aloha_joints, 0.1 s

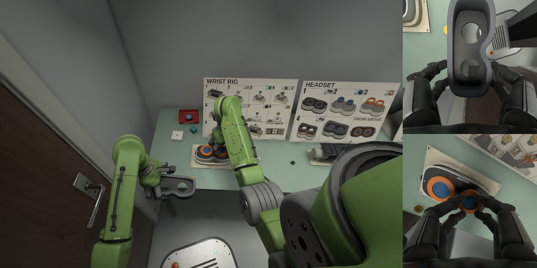R joints 5 -19 71 51 133 130 -150, 485 -234 88, 0 0 -100, 14 -99 0, 16, tips 19 -16 147, 18 16 146, -18 16 147, -18 -16 147. L joints -19 -39 79 68 64 -139 56, 381 46 119, -6 -17 -98, -94 33 0, 75, tips 18 45 146, 18 -46 146, -18 -42 146, -18 41 146. Torso joints 753. Base. Head -17 54. Camera 102 -22 790, 56 -17 -81, -30 -95 0
[-0.338, -0.673, 1.380, 1.189, 1.109, -2.420, 0.979, 0.59, 0.018, 0.045, 0.146, 0.018, -0.046, 0.146, -0.018, -0.042, 0.146, -0.018, 0.041, 0.146, 0.090, -0.332, 1.239, 0.895, 2.320, 2.267, -2.617, 0.12, 0.019, -0.016, 0.147, 0.018, 0.016, 0.146, -0.018, 0.016, 0.147, -0.018, -0.016, 0.147, 0.753, 0.000, 0.000, 0.000, -0.301, 0.948]

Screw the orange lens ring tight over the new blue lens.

[-0.337, -0.673, 1.381, 1.189, 1.110, -2.420, 0.979, 0.47, 0.018, 0.012, 0.139, 0.021, 0.005, 0.130, -0.015, 0.007, 0.127, -0.015, -0.010, 0.128, 0.089, -0.334, 1.246, 0.888, 2.322, 2.265, -2.654, 0.13, 0.019, -0.016, 0.147, 0.018, 0.016, 0.146, -0.018, 0.017, 0.147, -0.018, -0.016, 0.147, 0.753, 0.000, 0.000, 0.000, -0.301, 0.948]
